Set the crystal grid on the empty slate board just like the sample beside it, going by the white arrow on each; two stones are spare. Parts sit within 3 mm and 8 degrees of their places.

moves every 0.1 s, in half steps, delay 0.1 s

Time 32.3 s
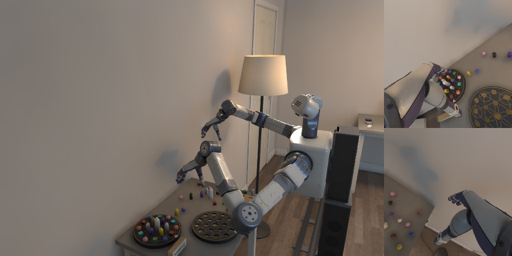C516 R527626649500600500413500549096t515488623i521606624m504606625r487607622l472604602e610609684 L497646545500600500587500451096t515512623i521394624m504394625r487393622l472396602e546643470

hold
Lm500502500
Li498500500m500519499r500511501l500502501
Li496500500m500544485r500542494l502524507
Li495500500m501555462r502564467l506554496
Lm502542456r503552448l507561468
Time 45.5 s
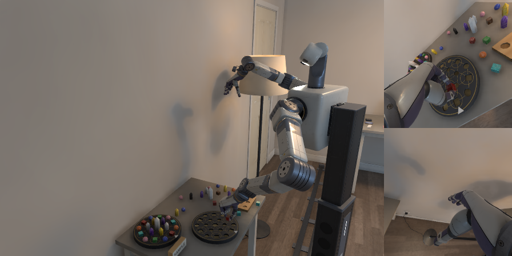C516 R563566686500600500435500576096t515488623i521606624m504606625r487607622l472604602e653550691 L541691538500600501583500445006t515468624i516438625m506455563r490457556l478458551e587595461

L507522479
L501512492500498500500t502489497
L501506498
hold
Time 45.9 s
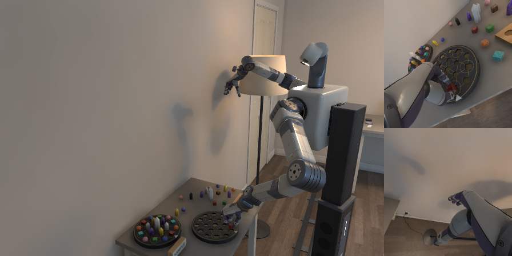C516 R563566686500600500435500576096t515488623i521606624m504606625r487607622l472604602e653550691 L543696532500600500586500449006t515468624i516438625m506455563r490457556l478458551e594597461

hold
hold
L500506500501496498500
L497512501503494499500
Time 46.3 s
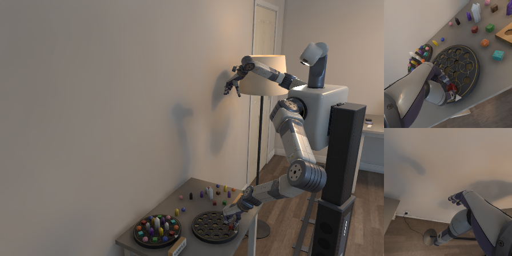C516 R563566686500600500435500576096t515488623i521606624m504606625r487607622l472604602e653550691 L543697532500600500586500449006t516468624i516438625m506455563r490457556l478458551e594597461

L498518499
L500518500
L500516500500498500500
L500510500
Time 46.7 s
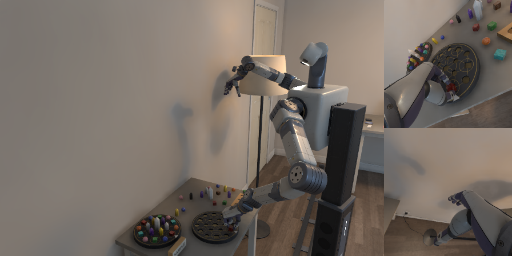C516 R563566686500600500435500576096t515488623i521606624m504606625r487607622l472604602e653550691 L543700532500600501587501451006t516468624i516438625m506455563r490457556l478458551e595600463

hold
L500502500
hold
hold
hold
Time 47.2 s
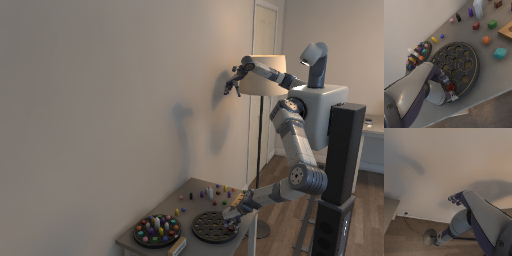C516 R563566686500600500435500576096t515488623i521606624m504606625r487607622l472604602e653550691 L543701532500600501588500452006t516468624i516438625m506455563r490457556l478458551e596601463

Lt500494498i500506498
L500498500t499500500i500501500
Lt500502500i500498500
Lt500504500i500496500
Lt500511500i500489500m500500502r500501502l500501501
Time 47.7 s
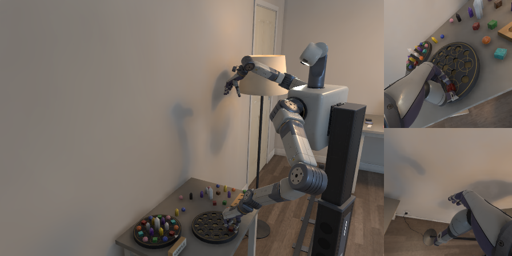C516 R563566686500600500435500576096t515488623i521606624m504606625r487607622l472604602e653550691 L543701532500600501588500452009t515470624i516436625m506455563r490457556l478458551e596601463

Lt500515500i500485500m500501507r500503503l500500503
Li500488500m500502508r500502506l500501504
Lm500501507r500501504l501503504
Li499498500m500500505l501502504
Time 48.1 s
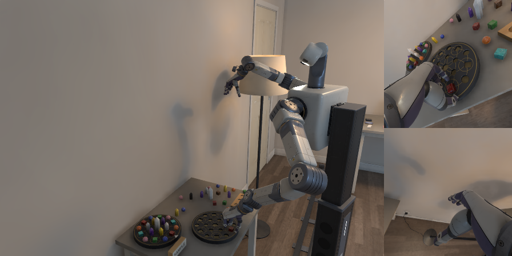C516 R563566686500600500435500576096t515488623i521606624m504606625r487607622l472604602e653550691 L543701532500600501588500452030t515484624i516422625m506457570r490460560l478459555e596601463

Lr500500502l501501504
Lm500500502r500500502
Lr500500502
L500492504r500500502l500500501
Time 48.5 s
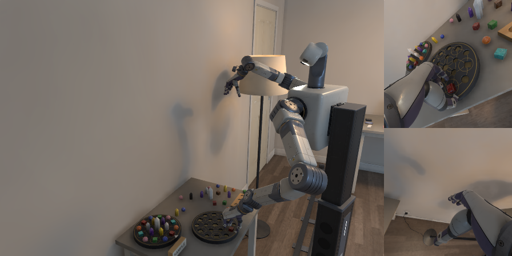C516 R563566686500600500435500576096t515488623i521606624m504606625r487607622l472604602e653550691 L543701532500600501588500452032t515486624i515421625m506457573r490460563l479461559e596601463

L500482509m500500501r500500502
L501470529500498500500r500500502
L502464555500496500500
L504468587500496500500
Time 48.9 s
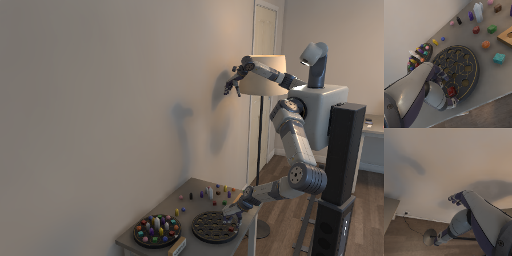C516 R563566686500600500435500576096t515488623i521606624m504606625r487607622l472604602e653550691 L543697535500600501588501452032t515486624i515421625m506457574r490460566l478461559e595600463

L507482610498494499500e478570541
L508494621498494499500e481590559
L508498628500494500500e487600575
L506502621500494500500e496596583
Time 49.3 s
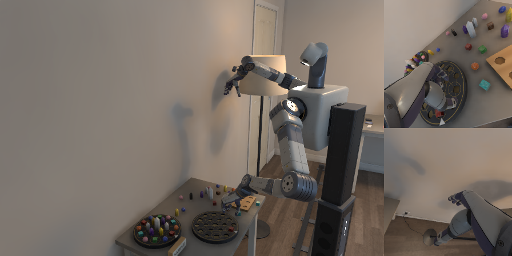C516 R563566686500600500435500576096t515488623i521606624m504606625r487607622l472604602e653550691 L544693556500600500590500456032t515486624i515421625m506457574r490460566l478461560e592612470

L506510612500494500500e501588588
L505516587
L504520556500496500500
L501520529
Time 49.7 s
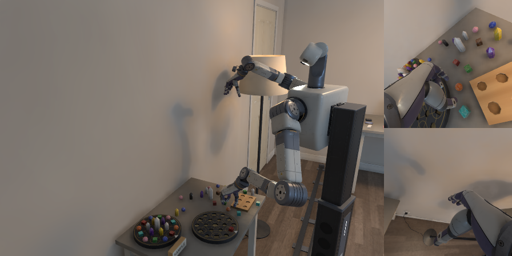C516 R563566686500600500435500576096t515488623i521606624m504606625r487607622l472604602e653549691 L545695576500600500591500459032t515486624i515421625m506457574r490460566l479461560e592628486

L500514509
L499506502
hold
L500502500
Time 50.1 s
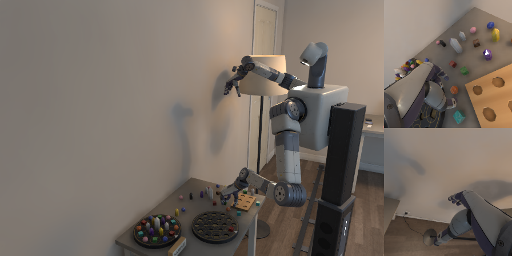C516 R563566686500600500435500576096t515488623i521606624m504606625r487607622l472604602e653549691 L545698578500600500592500460032t515486624i515421625m506457574r490460566l479461560e593632490

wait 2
L499512497t500494500i500506500
L499524497t500488500i500512500
L499530497i500512500
L498526499t500490500i501510500
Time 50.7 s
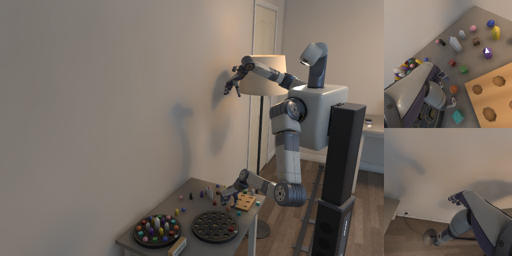C516 R563566686500600500435500576096t515488623i521606624m504606625r487607622l472604602e653549691 L545700578500600500592500460024t515481624i515426625m506457574r490460566l479461560e593632490

L500516500t500493500i500505500
L500510500t500498500i500503500
Lt500498500i500502500
Li501505499m500500499
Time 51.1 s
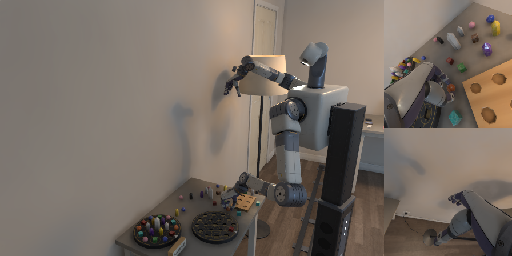C516 R563566686500600500435500576096t515488623i521606624m504606625r487607622l472604602e653549691 L545704578500600500592500460011t515471624i515435625m507457574r490460566l479461560e594633491

Lt500492498i501510497m500500497r500500498l500500498
Lt501487496i502513495r500500497l501500497
Li502512496m500500497
L500494500t501486496i502512496m500500497r500500497l501499497
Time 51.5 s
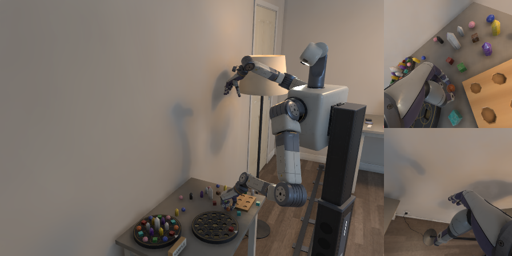C516 R563566686500600500435500576096t515488623i521606624m504606625r487607622l472604602e653549691 L545704577500600500592500460009t515471624i515438625m507457572r490460564l479461558e594633491

L500482500m500500497r500500497
L500466491m500500497l501500498
L502456475i502512497m500500497r500500497l500500498
L504458445e494456445
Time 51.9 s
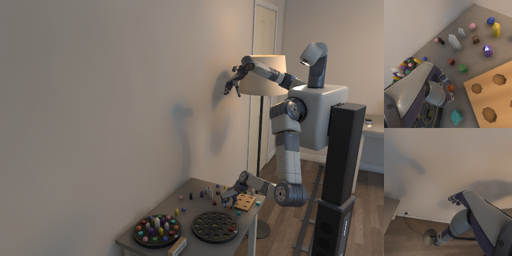C516 R563566686500600500435500576096t515488623i521606624m504606625r487607622l472604602e653549691 L545701577500600500592500460009t515471624i516438624m507456569r490460561l479460555e594632490

L506472415m500500497r500499497l500500498
L508488392
L509500380t502488497m500500497l500499498
L508504386t502489497i501511496m500499498r499499499
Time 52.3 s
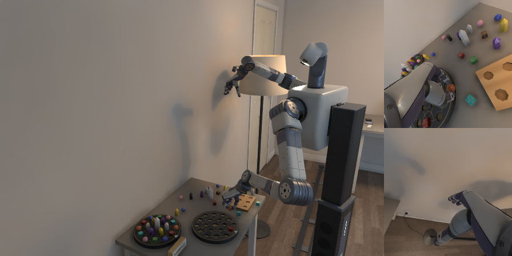C516 R563566686500600500435500576096t515488623i521606624m504606625r487607622l472604602e653550691 L546695563500600500592500460009t515471624i516437625m507456565r490459558l479460553e594621477

L506508407t502490498i501510497
L506508437m500499499r500499499l500499499
L502506466r500499499
L501502487t501490497i501509497
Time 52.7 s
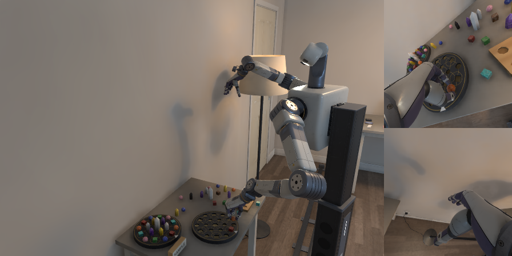C516 R563566686500600500435500576096t515488623i521606624m504606625r487607622l472604602e653550691 L547696544500600500592500460010t516471624i516438625m507455563r490459557l478459551e599608467

Lt500491498i501508498r500498499
Lt500492498
hold
Li501508498
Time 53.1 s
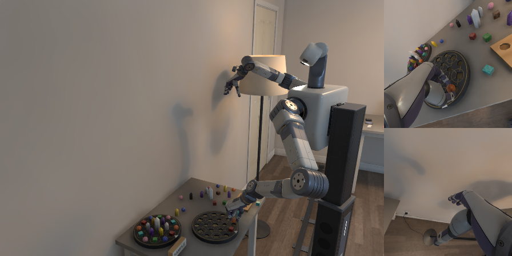C516 R563566686500600500435500576096t515488623i521606624m504606625r487607622l472604602e653550691 L548696543500600500592500460010t515471624i515437625m507455563r490457556l478458551e599607466

L500502500t501493498i501507498
L499506502t501494498i501506498r499500501e493502501
L499512502m500500501l500500501
L497518501t501493498i501507498r500501501
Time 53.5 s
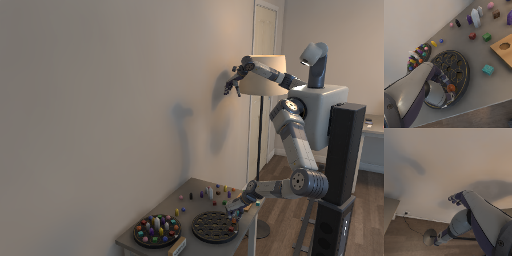C516 R563566686500600500435500576096t515488623i521606624m504606625r487607622l472604602e653550691 L548697543500600500592500460010t516471624i515437625m507455563r490457556l478458551e599607467

L498520499t501489497i502510497
L500514500t501487497i502512497
L500510500i502513496m500500499r500500499
Ll501500499
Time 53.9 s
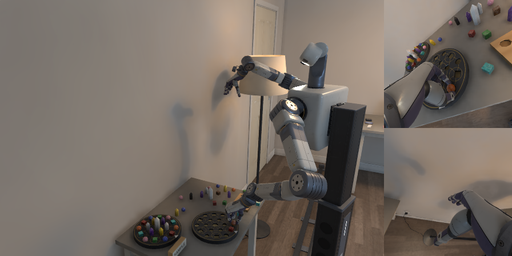C516 R563566686500600500435500576096t515488623i521606624m504606625r487607622l472604602e653550691 L547700543500600500592500460009t516470624i516437625m507455564r490457557l478458551e599609468

hold
Lt501489497i501511497
Lt501490497i501510497
Lt500491498i501509498
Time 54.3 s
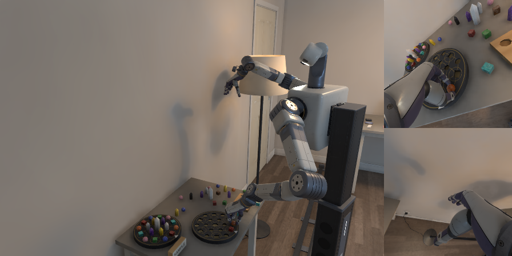C516 R563566686500600500435500576096t515488623i521606624m504606625r487607622l472604602e653550691 L547701543500600500592500460009t516471624i515437625m507455563r490457556l478459551e599609468

Lt500495499i501505499
Lt500500501i501500500
Lt500502500i500498500
Lt500504500i500496500
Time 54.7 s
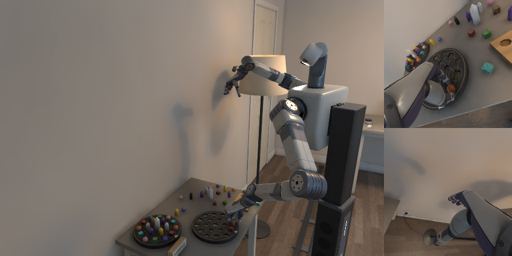C516 R563566686500600500435500576096t515488623i521606624m504606625r487607622l472604602e653550691 L547701543500600500592500460011t515472625i516436626m507455563r490457556l478459551e599609468

Lt500510499i499489499m500501503r500501502l500501501
Lt500511500i500488500m500501506r500503503l500501503
Lt500508500i500491500m499500507r500502506l501502506
Lm499500506r500501504l500500504
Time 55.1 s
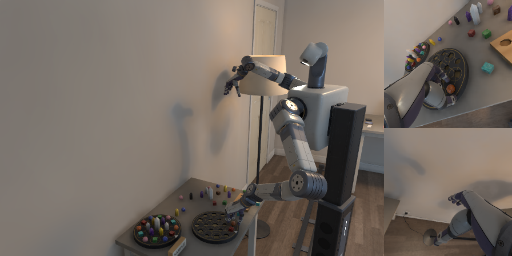C516 R563566686500600500435500576096t515488623i521606624m504606625r487607622l472604602e653550691 L547701543500600500592500460026t515481624i515425625m507456567r490459558l478460553e599609468

Lm500500506l500501502
Lr500500502l500500502
L500498500
Lm500500501r500500502
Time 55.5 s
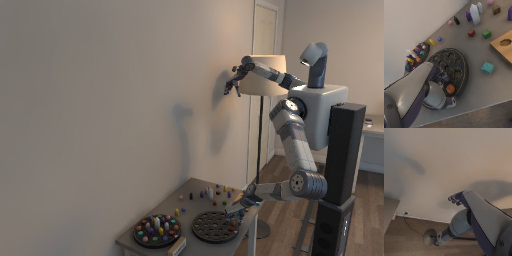C516 R563566686500600500435500576096t515488623i521606624m504606625r487607622l472604602e653550691 L547701543500600500592500460029t515484624i515423625m507456574r490460562l478461557e599609468

L503494503500498500500r500500502l500500502
L505488509500496500500r500500502
L511482524500488500500r500500502
L522480549500478500500l501500501
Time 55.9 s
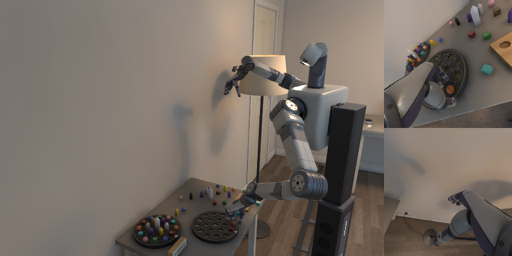C516 R563566686500600500435500576096t515488623i521606624m504606625r487607622l472604602e653550691 L548699544500600500592500461029t515484624i515423625m507456574r490460565l478461559e600609468

L532484577500468500500e560574563
L541496596500462500500e572592595
L542506599500462500500e573590608
L538510584498466499500e559572600
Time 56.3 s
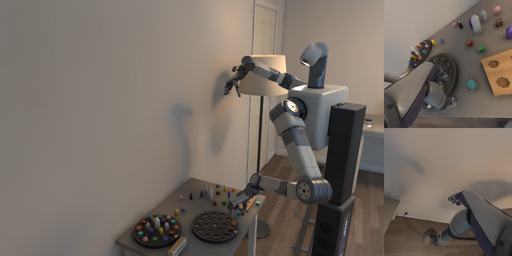C516 R563566686500600500435500576096t515488623i521606624m504606625r487607622l472604602e653550691 L554697558500600500598500482029t515484624i515423625m507456574r490460566l479461559e610621479

L524510556498476499500e523546567
L511506529500486500500e496522529
L502504510e485506504
L500502500
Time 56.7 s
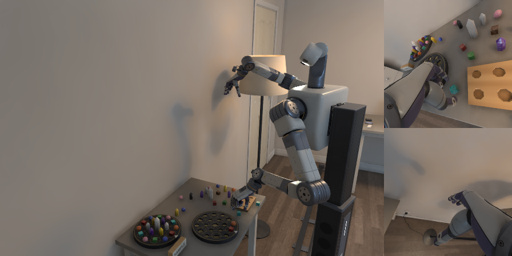C516 R563566686500600500435500576096t515488623i521606624m504606625r487607622l472604602e653550691 L559698568500600500600500497029t515484624i515423625m507456574r490460566l479461559e617632493

hold
hold
hold
L498510499t500494500i500506500
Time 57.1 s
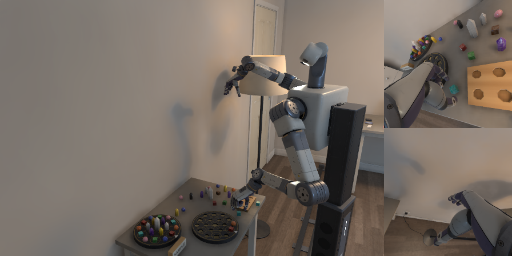C516 R563566686500600500435500576096t515488623i521606624m504606625r487607622l472604602e653549691 L559699568500600500600500497029t515484624i515423625m507456574r490460566l479461559e616632492

L496522498t500488500i500512500
L496526498t500488500i500512500
L500522500t500489500i500510500
L500514500t500497499i500504499
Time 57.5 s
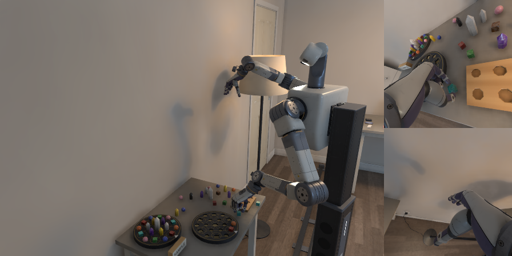C516 R563566686500600500435500576096t515488623i521606624m504606625r487607622l472604602e653550691 L558702568500600500600500497012t515473624i515434625m507456574r490460566l479461559e615632493

Lt500498500i500503500
L500502500t500499499i500504499
Lt500493498i501509498m500500498r500500498l500500498
Lt501487497i502513496m500500497r500500497
Lt501487497m500500497l501500497
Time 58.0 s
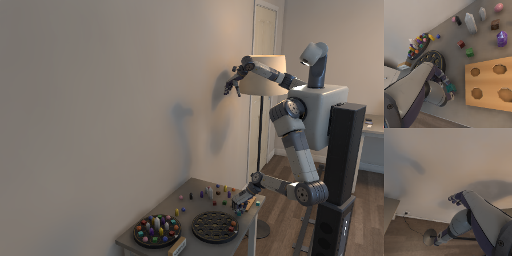C516 R563566686500600500435500576096t515488623i521606624m504606625r487607622l472604602e653550691 L558704568500600500600500497007t515470624i515439625m507456573r490460565l479461558e616632494

Lt501487496i502513496m500500497r500500497
L498494499500498500500t501487496m500500497r500500497l501500498
L497482497500496500500m500500497l500500498
L491468492500488500500m500500497r500500497l500500498
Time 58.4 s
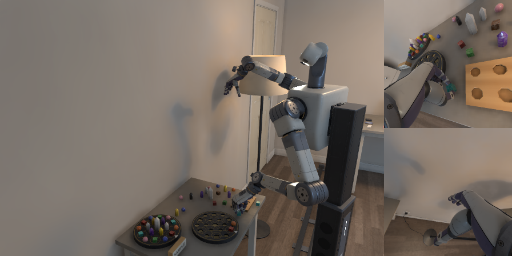C516 R563566686500600500435500576096t515488623i521606624m504606625r487607622l472604602e653550691 L558703568500600500600500498006t515469624i515439625m507456569r490460561l479461556e616632494

L482454481500478500500e488498493
L470454469500468500500m500500497r500499497l500499498e479502493
L460462461500460500500e485504500
L456482457500458500500t501488497m500500497l500499498e500510515
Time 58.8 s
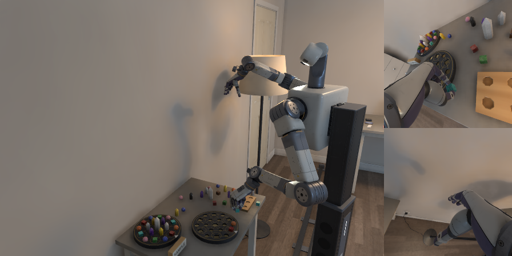C516 R564566686500600500435500576096t515488623i521606624m504606625r487607622l472604602e653550691 L554695564500600500599500513006t515469624i515439625m507456566r491460558l479460553e614632492

L454498456498456499500e485512513
L458510460498460499500i502512496m500499498r499499499e474512510
L464514467500464500500t501489497l500499499e480512515
L476512479500474500500i502511497e496512518
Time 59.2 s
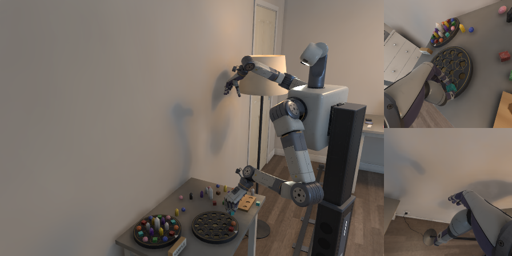C516 R563566686500600500435500576096t515488623i521606624m504606625r487607622l472604602e653550691 L546695556500600500592500540007t515469624i515439625m507455563r490459557l479459552e612634494

L488508488500484500500t501490497i502510497r500499499e501508513
hold
Lt501491498i501509497r500498499
hold
